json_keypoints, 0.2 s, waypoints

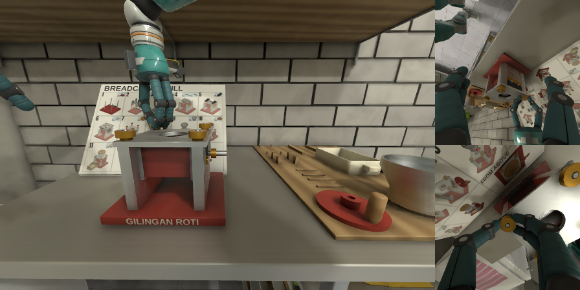R 559 -13 156, 1 0 -100, -85 -52 -1, 17, tips 0 -19 145, 12 16 146, -12 16 146. L 438 149 196, 11 -41 -91, 97 26 0, 126, tips 0 75 146, 12 -74 146, -12 -74 147. Base. Head -20 14. Camera 196 -31 185, 91 -33 -24, -34 -94 0
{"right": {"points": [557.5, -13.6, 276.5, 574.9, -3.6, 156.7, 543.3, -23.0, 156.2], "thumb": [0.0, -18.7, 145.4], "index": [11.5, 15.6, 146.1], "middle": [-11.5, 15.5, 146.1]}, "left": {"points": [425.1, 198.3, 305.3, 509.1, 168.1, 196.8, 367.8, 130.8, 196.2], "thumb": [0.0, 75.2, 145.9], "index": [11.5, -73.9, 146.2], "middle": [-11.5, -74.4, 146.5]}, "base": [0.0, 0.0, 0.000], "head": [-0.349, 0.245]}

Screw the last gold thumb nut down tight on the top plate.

{"right": {"points": [558.0, -14.4, 276.5, 569.9, -13.6, 156.5, 547.4, -14.8, 156.4], "thumb": [0.0, -4.4, 139.6], "index": [11.5, 6.7, 142.9], "middle": [-11.5, 7.6, 143.1]}, "left": {"points": [425.1, 197.8, 305.0, 509.0, 167.5, 196.4, 367.6, 130.6, 195.8], "thumb": [0.0, 75.2, 145.7], "index": [11.5, -74.0, 146.1], "middle": [-11.5, -74.5, 146.1]}, "base": [-0.1, 0.0, 0.000]}
